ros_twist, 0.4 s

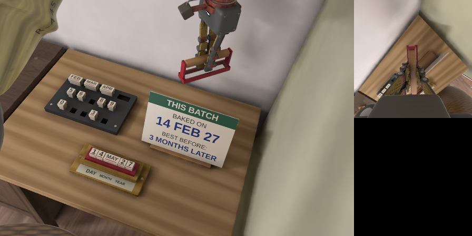R 566 -373 235, 0 0 -100, -92 -38 0, 13. Camera -30 -222 785, 60 -10 -79, -5 -100 8

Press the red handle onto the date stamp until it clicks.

twist: {linear: {x: -0.111, y: 0.191, z: 0.063}, angular: {x: -0.02, y: 0.00, z: -0.51}}
gripper: {position: 0.000}
